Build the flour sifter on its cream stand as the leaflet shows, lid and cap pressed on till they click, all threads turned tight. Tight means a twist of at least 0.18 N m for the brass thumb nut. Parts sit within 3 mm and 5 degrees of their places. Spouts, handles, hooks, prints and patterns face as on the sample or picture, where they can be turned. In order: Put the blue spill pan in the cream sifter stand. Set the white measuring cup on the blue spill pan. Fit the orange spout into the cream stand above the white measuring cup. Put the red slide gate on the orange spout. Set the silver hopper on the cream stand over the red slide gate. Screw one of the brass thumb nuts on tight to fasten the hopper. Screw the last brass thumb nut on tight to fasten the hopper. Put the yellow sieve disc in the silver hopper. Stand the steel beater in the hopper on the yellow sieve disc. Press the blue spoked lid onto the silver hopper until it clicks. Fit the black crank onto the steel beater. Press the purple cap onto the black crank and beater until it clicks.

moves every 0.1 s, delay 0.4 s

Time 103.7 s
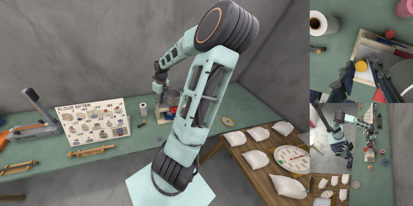C547 R508638380500600501562500578031e536516314

R500500500500447500500
R501500500500451500500
R500500500500468500500
R500500500
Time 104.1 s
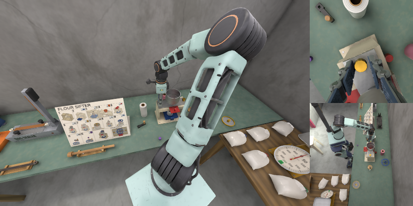C547 R508637380500600501486499599031e544520315

hold
hold
hold
R500500500500522500483e493495498
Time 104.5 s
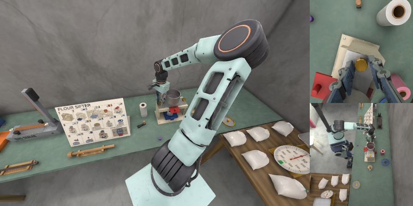C547 R508637380499600500427499569031e552524316

R500500500500545500500
R499500499500553500500
R499500500500554500500e480488497
R499500500500554500500
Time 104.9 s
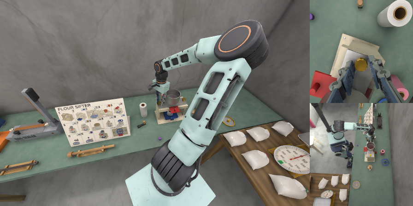C547 R508638380499600500430499571031e552525316

R499500501500554500500
R499500501500554500500
R499500501500554501500e484494498
R499500502500554501500
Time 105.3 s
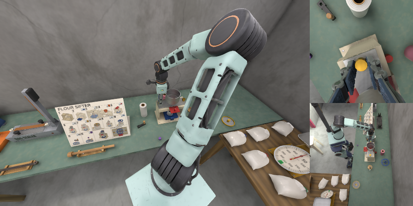C547 R508638380500600501501499600024e544520315

R499500502500553501500
R499500502500553501500
R499500502500554501500
R499500502500554501500e489498500
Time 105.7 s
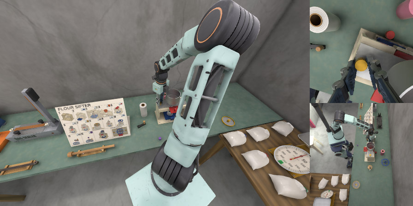C547 R509638380500600501574499568024e535516314

R500500502500554501500
R500500501500554501500
R500500500500555500500
R499500500499555500500
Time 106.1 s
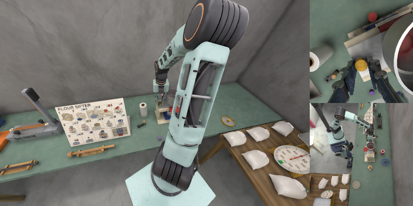C547 R508638380500600501600500494024e528513313

R499500500499555500500
R499500501500555500500
R500500501500555500500e491499499
R499500501500555500500
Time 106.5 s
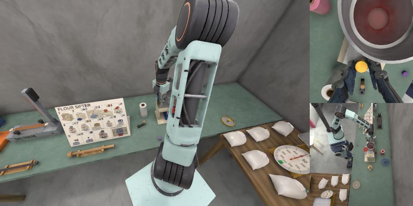C547 R508638380500600501565501424025e522512313

R500500501500551500500
R500500501500533500500
R500500501501512500500
R501500500
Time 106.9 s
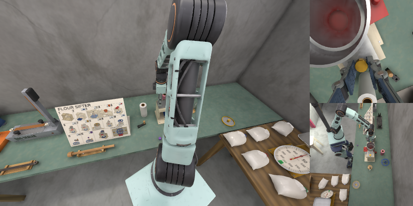C547 R508638380500600500490500400025e517512313

hold
R501500500500503500500
R501500500500515500500
R500500500500528500500
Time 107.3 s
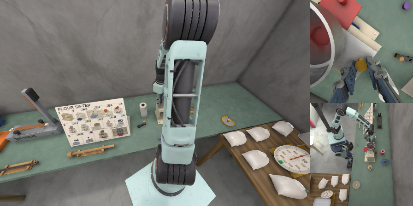C547 R508638380499600501453500412024e514511312

R500500501500534500500
R500500501500534500500
R500500500500522500500
hold
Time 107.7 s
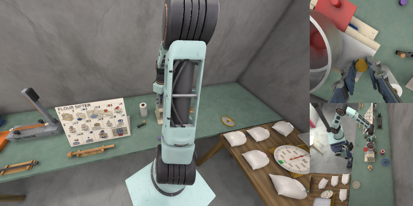C547 R508638380499600501441500419025e514511312

hold
R500500500500501500510
hold
hold
